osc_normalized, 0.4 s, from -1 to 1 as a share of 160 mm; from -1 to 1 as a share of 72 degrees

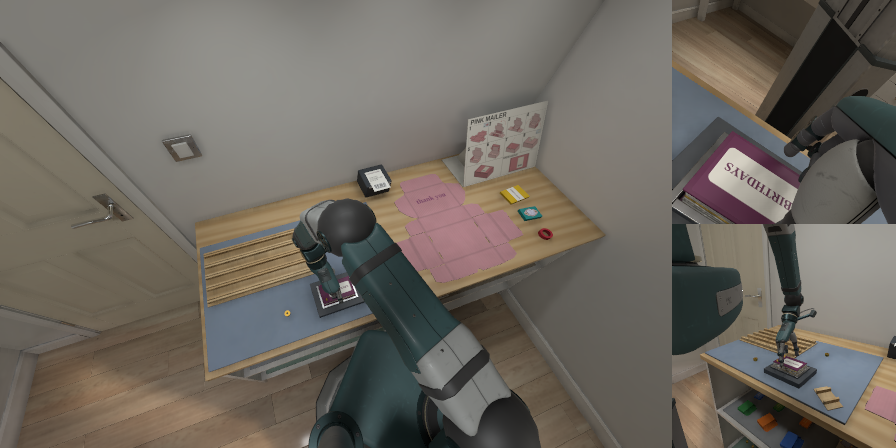R 277 338 73, 16 -13 -98, -70 -71 -2, 54, tips 15 0 124, 15 94 125, 6 44 74. Base. Head 26 57. Camera 3 204 955, 48 24 -84, 44 -90 0

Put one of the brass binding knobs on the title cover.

[0.073, 0.024, 0.196, 0.021, -0.125, -0.149, -0.01, 0.000, 0.043, 0.007, 0.000, -0.040, 0.005, 0.000, 0.000, -0.010, 0.000, 0.000, 0.000, 0.000, 0.000]
